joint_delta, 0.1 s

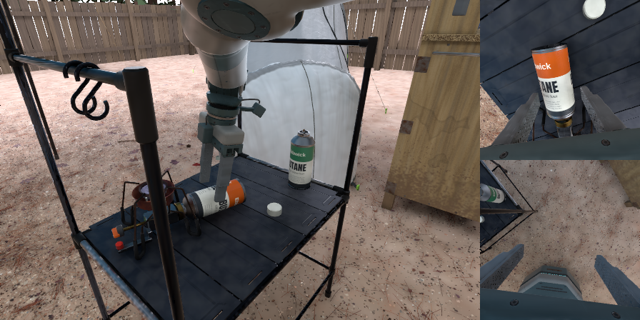R joints 107 3 -95 54 -74 97 -129, 718 14 447, 0 0 -100, 0 -100 0, 128. L joints 82 46 -113 51 93 -64 -55, 699 591 80, 1 18 -98, -89 -45 -9, 75. Torso joints 438. Camera 125 553 429, 90 -5 -44, -6 -100 -2

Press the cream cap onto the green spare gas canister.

R500500500499500500500500 L511528532546535491421500
